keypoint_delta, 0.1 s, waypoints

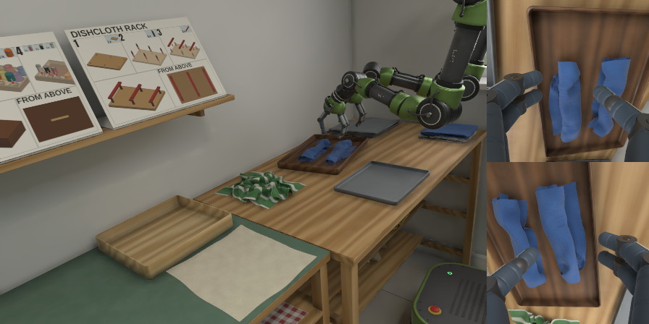R 420 482 1663, -11 99 9, 78 14 -61, 66, tips 0 -42 145, 12 41 146, -12 41 146. L 312 483 1526, -11 99 8, -78 -14 61, 56, tips 0 37 145, 12 -36 146, -12 -36 146. Base. Camera 635, -4 35 94, 99 12 0

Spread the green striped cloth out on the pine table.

R500500500496499502503500497t500500500i500500500m500500500 L500500500496499502503501497t500500500i500499501m500500500 B498518498
